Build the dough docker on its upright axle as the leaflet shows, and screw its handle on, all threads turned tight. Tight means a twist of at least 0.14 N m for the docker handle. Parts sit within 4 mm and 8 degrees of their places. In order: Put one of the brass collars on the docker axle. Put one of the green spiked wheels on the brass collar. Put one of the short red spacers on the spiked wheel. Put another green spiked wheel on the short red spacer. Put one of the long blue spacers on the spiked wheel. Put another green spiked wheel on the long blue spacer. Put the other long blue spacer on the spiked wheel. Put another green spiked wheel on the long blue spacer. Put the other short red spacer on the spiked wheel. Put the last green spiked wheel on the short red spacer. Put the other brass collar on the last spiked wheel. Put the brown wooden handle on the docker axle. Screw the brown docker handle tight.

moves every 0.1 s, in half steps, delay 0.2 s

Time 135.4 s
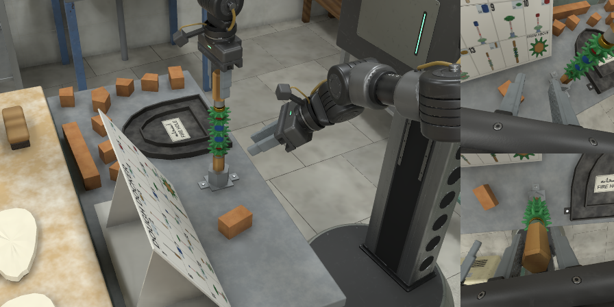C539 R501683530500600500433500574037e505585587 L518697501425564515520500598034e588625434

R498500500500378500500
R500500500500378500500e498502502
R500500500500378500500
R502500500500378500500e500500502
R500500500500380500500e496504504
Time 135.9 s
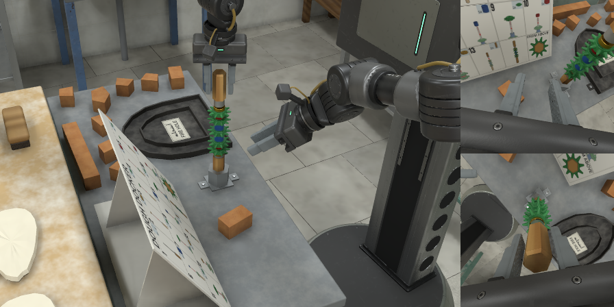C539 R501683530500600500402500478037e505586587 L518697500425564515520500598034e588625434

R500500500500378500500
R500500502500378500500e496502502
R500498500500378500500
R500500500500388500481
R500500500500428500500
